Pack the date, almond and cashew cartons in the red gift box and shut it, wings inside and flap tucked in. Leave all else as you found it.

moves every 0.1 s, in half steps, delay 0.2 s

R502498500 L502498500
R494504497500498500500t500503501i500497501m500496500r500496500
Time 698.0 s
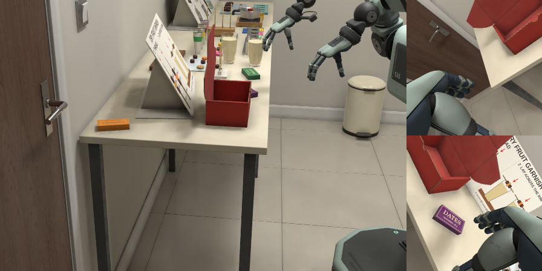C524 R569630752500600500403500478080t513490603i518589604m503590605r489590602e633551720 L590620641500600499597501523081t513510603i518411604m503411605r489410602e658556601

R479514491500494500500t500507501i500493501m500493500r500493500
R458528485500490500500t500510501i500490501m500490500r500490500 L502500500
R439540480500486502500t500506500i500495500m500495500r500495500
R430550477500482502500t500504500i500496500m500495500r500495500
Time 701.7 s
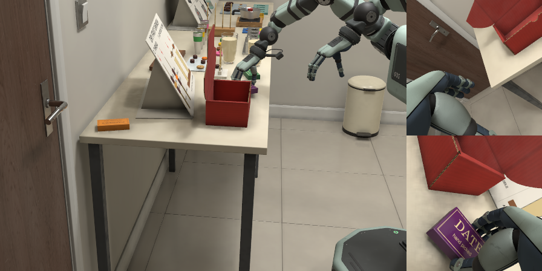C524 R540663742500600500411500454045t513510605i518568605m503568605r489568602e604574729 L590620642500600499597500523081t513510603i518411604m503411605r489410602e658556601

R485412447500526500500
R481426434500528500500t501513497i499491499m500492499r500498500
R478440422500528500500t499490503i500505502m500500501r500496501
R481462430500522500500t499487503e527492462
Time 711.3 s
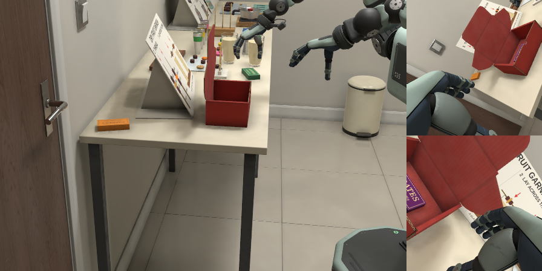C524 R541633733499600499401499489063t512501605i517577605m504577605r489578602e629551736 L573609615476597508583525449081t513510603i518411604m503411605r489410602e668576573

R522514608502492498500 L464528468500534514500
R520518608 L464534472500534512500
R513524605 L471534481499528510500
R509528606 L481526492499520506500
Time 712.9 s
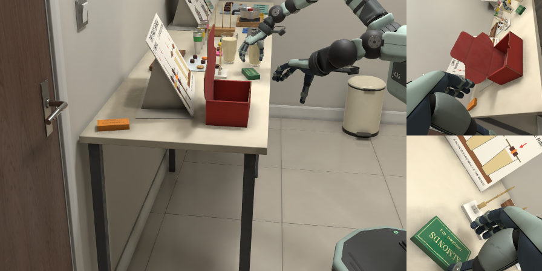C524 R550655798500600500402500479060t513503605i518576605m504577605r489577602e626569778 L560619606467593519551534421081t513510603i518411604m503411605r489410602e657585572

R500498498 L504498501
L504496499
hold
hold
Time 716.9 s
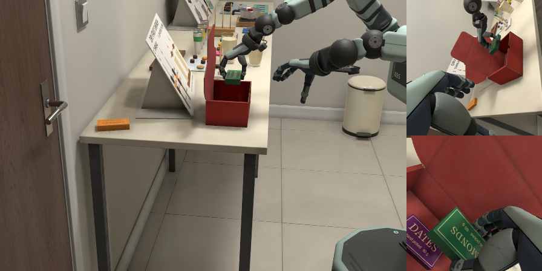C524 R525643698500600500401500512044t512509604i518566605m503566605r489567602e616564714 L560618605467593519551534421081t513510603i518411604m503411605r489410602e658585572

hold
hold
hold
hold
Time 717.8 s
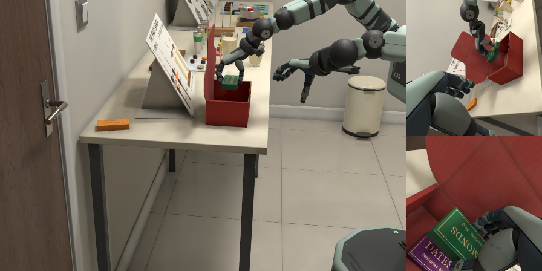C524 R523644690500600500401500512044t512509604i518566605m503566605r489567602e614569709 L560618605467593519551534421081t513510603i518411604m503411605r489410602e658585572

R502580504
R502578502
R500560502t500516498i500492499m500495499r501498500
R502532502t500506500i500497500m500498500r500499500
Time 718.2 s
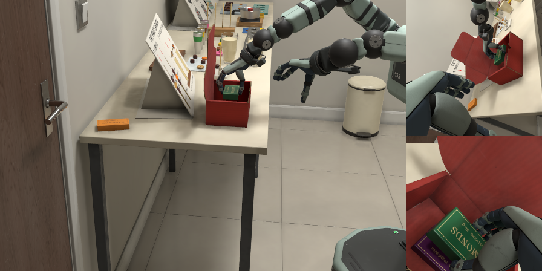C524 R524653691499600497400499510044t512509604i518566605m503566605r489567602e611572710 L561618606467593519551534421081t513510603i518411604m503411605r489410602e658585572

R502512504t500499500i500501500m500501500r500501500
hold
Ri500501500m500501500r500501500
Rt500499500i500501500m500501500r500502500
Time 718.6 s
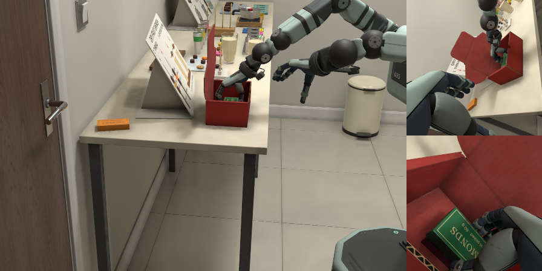C524 R524664691499600497400499509046t512508604i518567605m503567605r489567602e608576709 L560619605468593519551534421081t513510603i518411604m503411605r489410602e658584572

R502500502t500497500i500503500m500503500r500503500
Rt500494500i500507500m500507500r500507500
Ri500508500m500508500r500508500
Rt500497500
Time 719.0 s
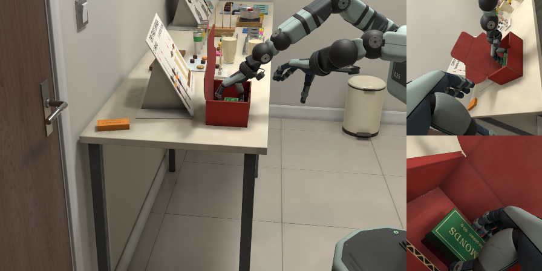C524 R524664691499600497400499510049t512506604i518568605m503568605r489569602e608577709 L560618605467593519551534421081t513510603i518411604m503411605r489410602e658585572

hold
E498497
Rt500501500 E485482
E468461
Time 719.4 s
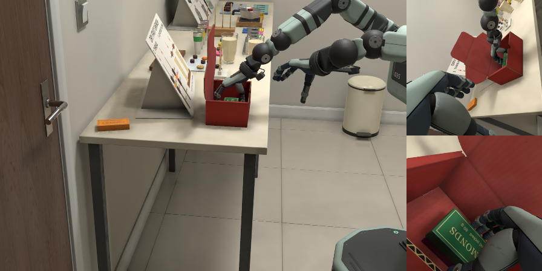C524 R524664691499600497400499510062t512501604i518576605m503576605r489577602e608577709 L560618605467593519551534421081t513510603i518411604m503411605r489410602e658585572

E457448
E462454
hold
hold
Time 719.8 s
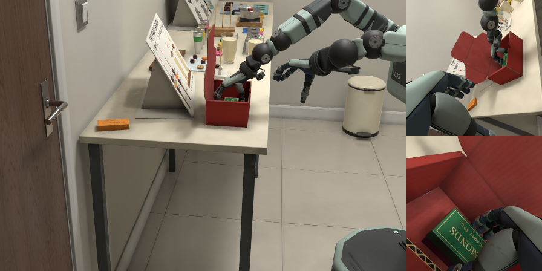C524 R524664691499600497400499510062t512502604i518576605m503577605r489577602e608577709 L560618605467593519551534421081t513510603i518411604m503411605r489410602e658585572

hold
hold
hold
hold
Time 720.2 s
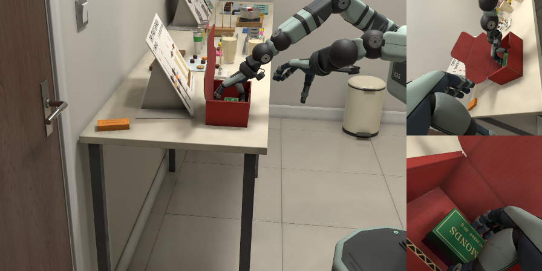C524 R524664691499600497400499510062t512502604i518576605m503577605r489577602e608577709 L560618605467593519551534421081t513510603i518411604m503411605r489410602e658585572

hold
R501492502 L503492503
R501478502e498486501 L503480503e492488501
R503462503e496470499 L501464504e492470501
R503454503e496460499 L501454504e492460502
R503460503e496466499 L503460503e494460502
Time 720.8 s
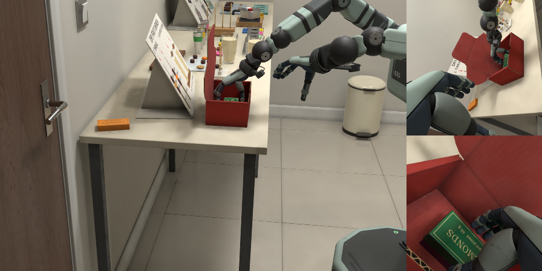C524 R524661691499600497400499510062t512502604i518576605m503577605r489577602e608575709 L560616605468593519551534421081t513510603i518411604m503411605r489410602e658584572

R501472502e494478500 L503472501e494472502
R501490502e496494499
Re496504499
hold
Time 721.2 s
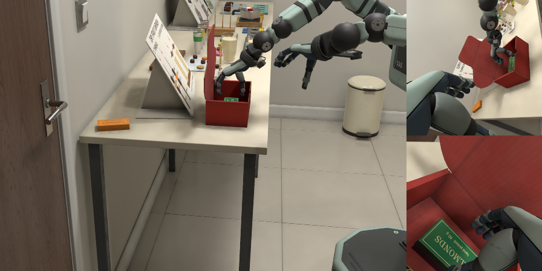C524 R524654691499600497400499510062t512502604i518576605m503577605r489577602e608567709 L561608605467593519551534421081t513510603i518411604m503411605r489410602e657575572

hold
hold
R505474503t501499500i500501500m500501500r500501500
R507448502
R517420501
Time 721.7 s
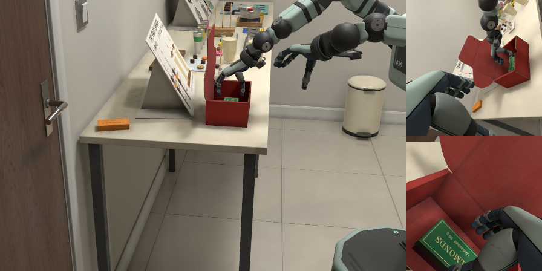C524 R524654691499600497400499510062t512502604i518576605m503577605r489577602e608567709 L560609605467593519551534421081t513510603i518411604m503411605r489410602e657575572

R528404502 L503498503
R540396502
R552400500
R566412498
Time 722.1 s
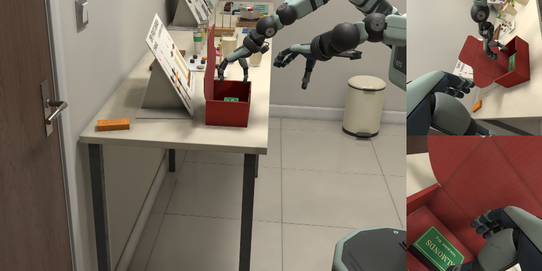C524 R526642691499600497400499510063t513501604i518577605m503577605r489578602e614558710 L560609605468593519551534421081t513510603i518411604m503411605r489410602e658575572

R578426496
R591458494
R594490493499500498500e556466524
R574520495e524480530
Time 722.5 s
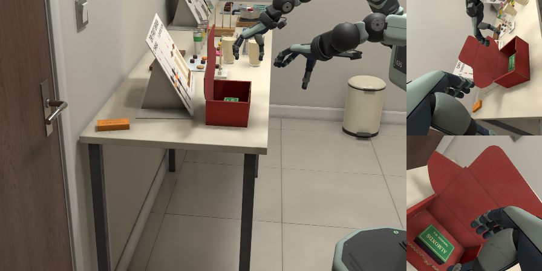C524 R537622690498600497400499510063t513501604i518577605m503577605r489578602e630545712 L560609605468593519551534421081t513510603i518411604m503411605r489410602e657575572

R544534499
R517528501
R506510500
hold
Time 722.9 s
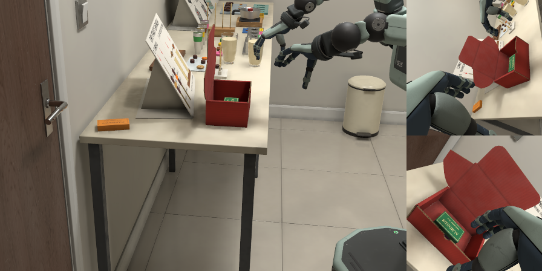C524 R555622688499600497400499510063t513501604i518577605m503577605r489578602e638540716 L561608606467593519551534421081t513510603i518411604m503411605r489410602e657575572

hold
hold
hold
R499500504
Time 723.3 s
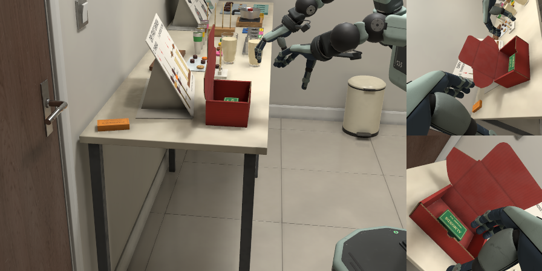C524 R555624688499600497400499510063t513501604i518577605m503577605r489578602e638540716 L560609605467593519551534421081t513510603i518411604m503411605r489410602e657575572

R500502506
hold
hold
hold
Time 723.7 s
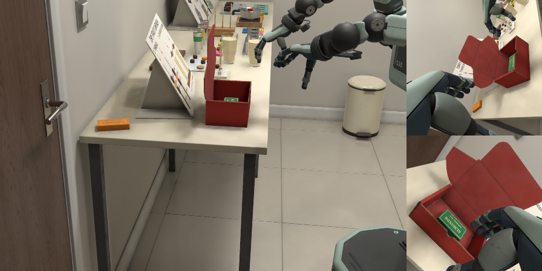C524 R555624688499600497400499510063t513501604i518577605m503577605r489578602e638540716 L560609605467593519551534421081t513510603i518411604m503411605r489410602e657575572

B501501500
B505504500
B510508500
B516513500
B522518500
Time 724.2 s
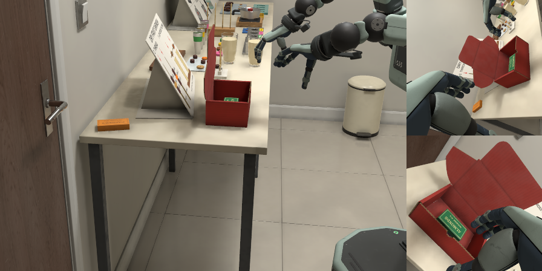C524 R555624688499600497400499510063t513501604i518577605m503577605r489578602e637540715 L560608605467593519551534421081t513510603i518411604m503411605r489410602e657575571

B527523500
B532527499
B537531499
B541534500
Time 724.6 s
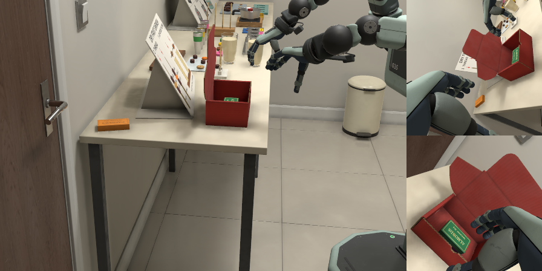C524 R548624679499600497400500510063t513501604i518577605m503577605r489578602e630540706 L553609596467593519551534421081t513510603i518411604m503411605r489410602e649575562

B544538500
B548540500
B551543499
B554545499
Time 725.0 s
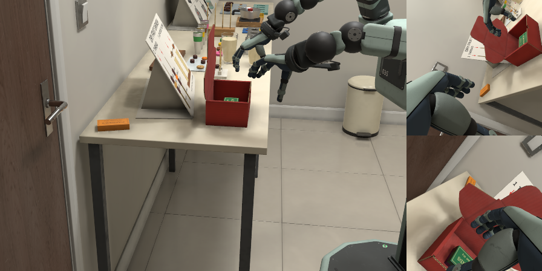C524 R534624661499600497400499510063t513501604i518577605m503577605r489578602e617540688 L539609579468593519551534421081t513510603i518411604m503411605r489410602e636575545

B555546499
B556547500
B557548500
B557547500
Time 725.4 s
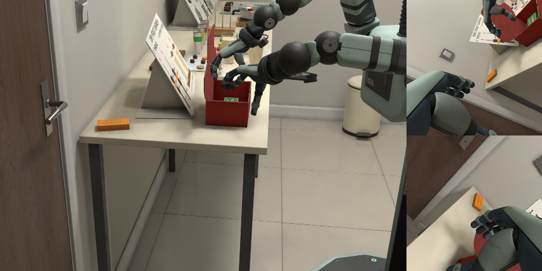C524 R517624638499600497401499510063t513501604i518577605m503577605r489578602e599540665 L521609555468593519551534421081t513510603i518411604m503411605r489410602e618575521

B556546499
B555546499
B553545499
B550542500
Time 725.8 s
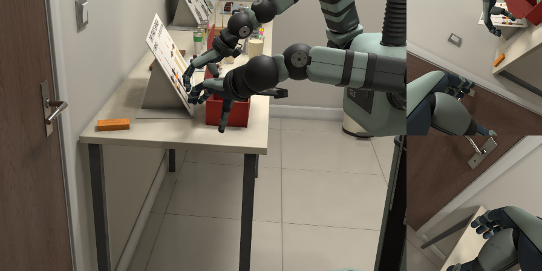C524 R498624613499600497401500510063t513501604i518577605m503577605r489578602e580540641 L502609530468593519551534421081t513510603i518411604m503411605r489410602e599575497

B547539500
B543536500
B539533499
B535529499
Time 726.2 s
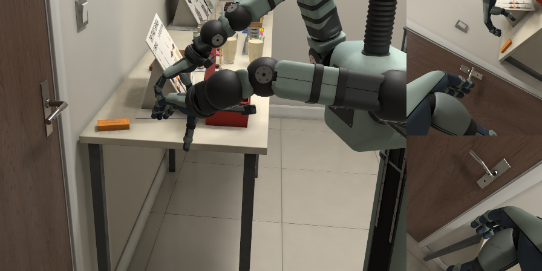C524 R480624591499600497401500510063t513501604i518577605m503577605r489578602e563540619 L485609508468593519551534421081t513510603i518411604m503411605r489410602e582575474

B531526500
B525521500
B520517500
B514512500
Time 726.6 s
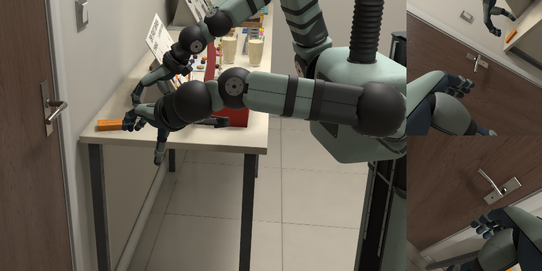C524 R468624576499600497401500510063t513501604i518577605m503577605r489578602e551540603 L473609493468593519550534421081t513510603i518411604m503411605r489410602e570575459

B508507500
hold
hold
hold
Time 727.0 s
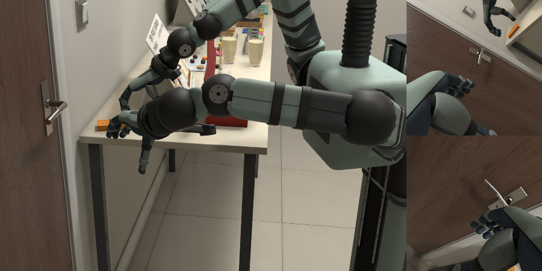C524 R463624569499600497401500510063t513501604i518577605m503577605r489578602e546540596 L468609486468593519550534421081t513510603i518411604m503411605r489410602e565575452

hold
hold
R494506521498506501500
R486512547497514503500
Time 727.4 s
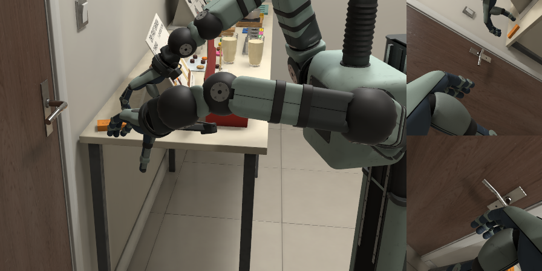C524 R463624570499600497401499511063t513501604i518577605m503577605r489578602e546540596 L468608486467593519550534421081t513510603i518411604m503411605r489410602e564575452

R477520573495522504500
R472526589495530504500
R470528596493534504500
R472528593494534506500
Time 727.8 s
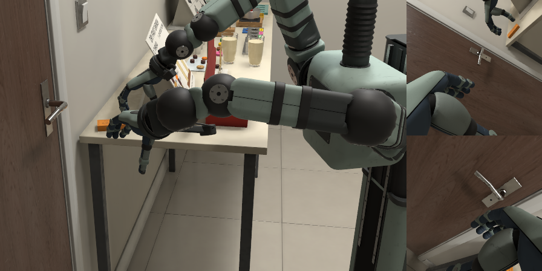C524 R460626577497600495402498520063t513501604i518577605m503577605r489578602e543540599 L468609486468593519550534421081t513510603i518411604m503411605r489410602e564575452

R473526591494534506500 L503498501
R474524588494536506500
R474524587493536504500
R475524584493536504500
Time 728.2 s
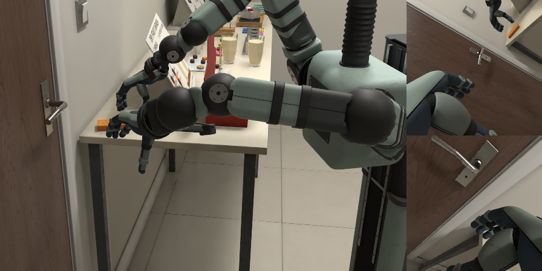C524 R454632597492599492410496543063t513501604i518577605m503577605r489578602e537543604 L468609486468593519551534421081t513510603i518411604m503411605r489410602e564575452

R475524584494536506500
R475524584494536506500
R474524582494536506500
R474526582494536506500
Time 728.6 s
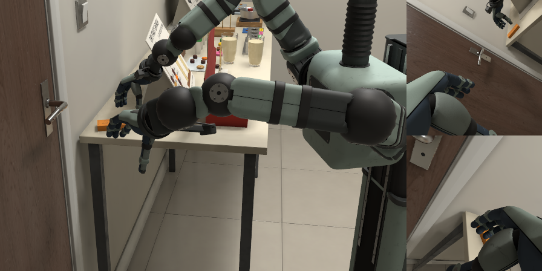C524 R449637612487599490423496563063t513501604i518577605m503577605r489578602e529546609 L468609486468593519551534421081t513510603i518411604m503411605r489410602e564575452

R475526584494534506500
R475526586494534506500
R474526588494536506500
R473528591494536506500
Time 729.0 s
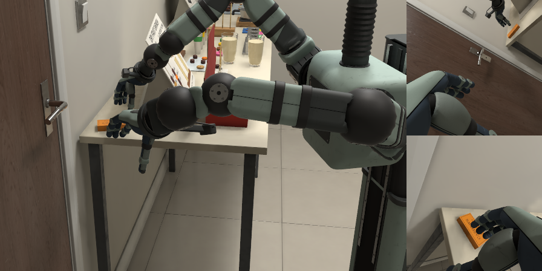C524 R443643632479597490444496583063t513501604i518577605m503577605r489578602e522552615 L468609486468593519551534421081t513510603i518411604m503411605r489410602e564575452

R471530592493534504500
R472530589495532504500
R477528573497526503500
R483522552497518505500
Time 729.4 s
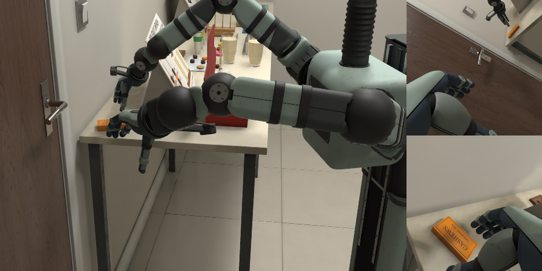C524 R436649651473596492468499595063t513501604i518577605m503577605r489578602e514562623 L468609486468593519550534421081t513510603i518411604m503411605r489410602e564575452

R492510528
R499502509501502502500
hold
hold
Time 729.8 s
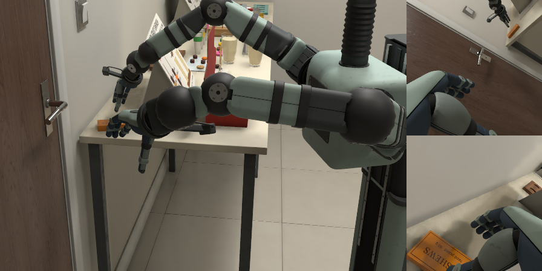C524 R432654662470595494481500598063t513501604i518577605m503577605r489578602e510569627 L467609487468593519551534421081t513510603i518411604m503411605r489410602e564575452

hold
R502498499
R503498497
R503496497
hold
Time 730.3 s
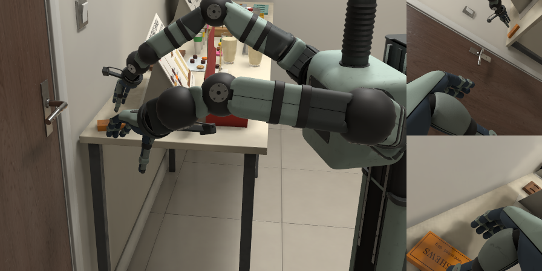C524 R432654662470595494481500598063t513501604i518577605m503577605r489578602e509570627 L468609486468593519551534421081t513510603i518411604m503411605r489410602e564575452

hold
hold
R500516494
R498534486
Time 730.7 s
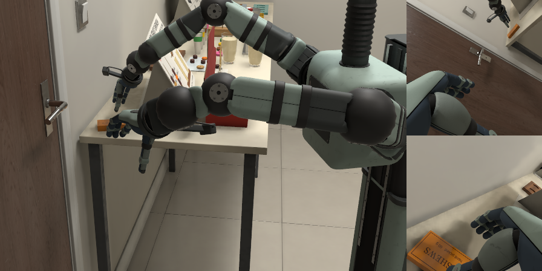C524 R432654662470595494481500598063t513501604i518577605m503577605r489578602e509569626 L468609486468593519550534421081t513510603i518411604m503411605r489410602e564575452

R495548485500498500500
R493552485t500503500i500498500m500498500r500498500
R492548490t500506500i500495500m500495500r500494500
R492538496t500510500i500492500m500492500r500491500
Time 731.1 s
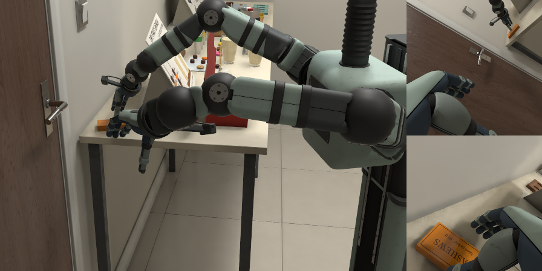C524 R431662659470595494480500598063t513501604i518577605m503577605r489578602e507573625 L468609486468593519551534421081t513510603i518411604m503411605r489410602e564575452

R496520499t500511500i500490500m500490500r500489500
Rt500512500i500489500m500489500r500489500
Rt500503500i500499500m500500499r500499500
Rt500512499i500497500m500500499r501499500
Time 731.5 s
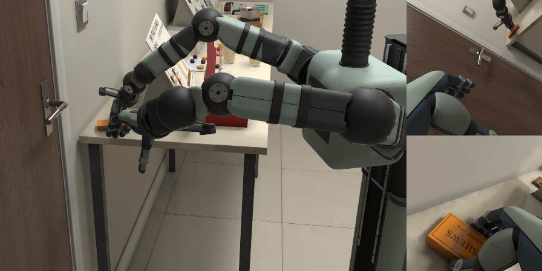C524 R429669658470595494480500598047t513509604i518569605m503569606r489569602e504580624 L467609486468593519551534421081t513510603i518411604m503411605r489410602e564575452

R504496499t500521497i500494499m500499499r501498500
R515480495t500521497i500491499m501496500r501498500
R527458487t500521496i499488498m501493499
R548434478500498500500i499487498m500492499
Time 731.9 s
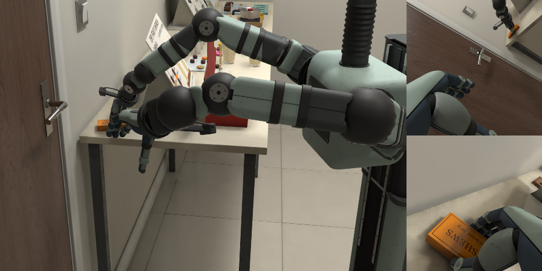C524 R430668658470595494480500598045t513511605i518569605m503570605r489569602e504580624 L468609486468593519551534421081t513510603i518411604m503411605r489410602e565575452

R563420469500494500500
R572414470500486500500 L504498501
R575418471500478500500i500488499r500497499
R578420475500472500500
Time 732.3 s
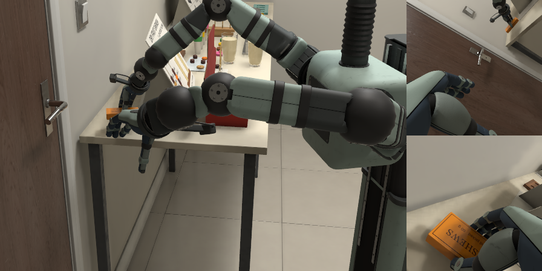C524 R440654653470595493477500597045t513511605i517568605m503569605r490569602e511566624 L468608486468593519550534421081t513510603i518411604m503411605r489410602e565575452

R579422478499470498500
R582424481499470498500
R583428483500470500500e606442520
R572440487500472500500e594456505
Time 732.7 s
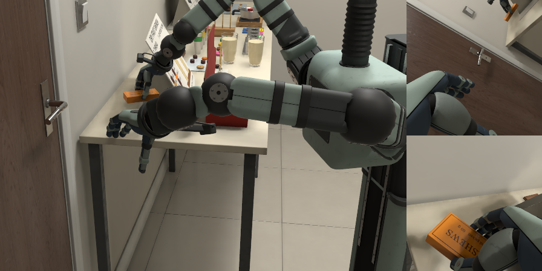C524 R456637647472595487458500591045t513511605i517568605m503569605r489569602e530547628 L468609486468593519550534421081t513510603i518411604m503411605r489410602e564575452

R559454493499476498500e571464445
R552462498499480498500e550474383
R558456498502478499500e542488358
R575446499502472499500e540500371
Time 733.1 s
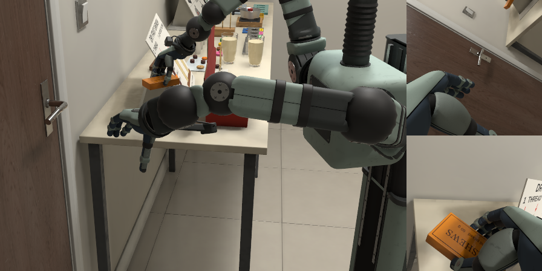C524 R471626645475595482442500581044t513511605i517568605m503569605r489569602e550536626 L468608487468593519550534421081t513510603i518411604m503411605r489410602e564575452

R592442504499466498500e537506402
R601444513497464499500e528508438
R602450521498464501500e520504472
R600460530500464500500e514498504
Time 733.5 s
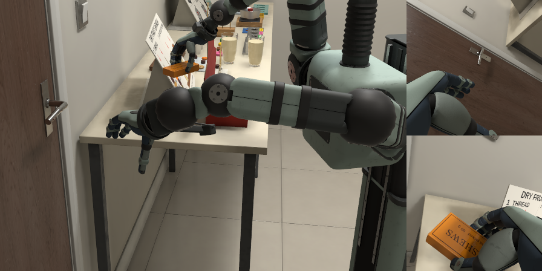C524 R487615644480595478426500568044t513511604i517568605m503569605r489569602e559535599 L468609486468593519550534421081t513510603i518411604m503411605r489410602e564575452

R600474543499464498500e505492534
R600492556499464498500e494486565
R592510569497466499500e481486595
R579530579497468497500e464494621
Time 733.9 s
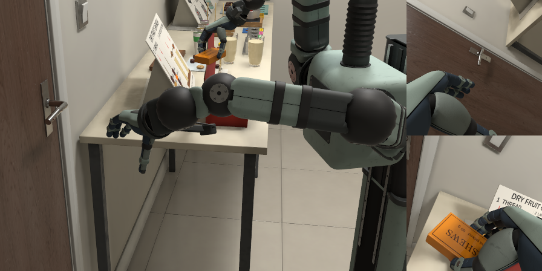C524 R508607650485595474412499547044t513511604i517568605m503569605r489569602e563535597 L468609486468593519551534421081t513510603i518411604m503411605r489410602e564575452

R562550585499470496500e453508640
R545564586499470498500e465520644
R529574583499474498500e481532641
R516580581500482500500e473548629
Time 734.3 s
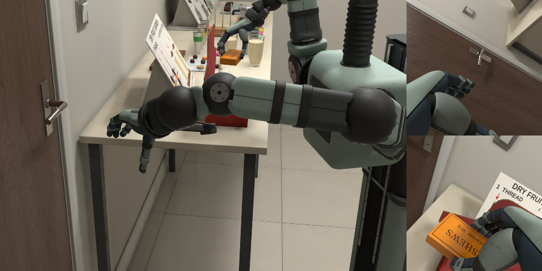C524 R523614666492595470403500525044t513511604i517568605m503569605r489569602e558534621 L468608486468593519550534421081t513510603i518411604m503411605r489410602e564575452

R504584577500490500500e470558615
R496586571e480560599
R490578560e489554582
R489564544e479550559
